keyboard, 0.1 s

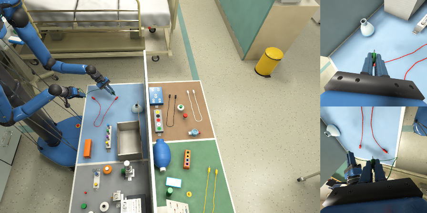R -504 1158 849, 43 80 43, -87 49 -4, 13. L -314 1220 933, 61 72 -32, -71 32 -63, 13. Base. Camera 1338, 4 83 55, 100 -4 0

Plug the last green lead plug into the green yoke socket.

R> a3 r7 w12 i2 e1 j2 x13 L> a3 r16 w17 i5 e3 l1 x12
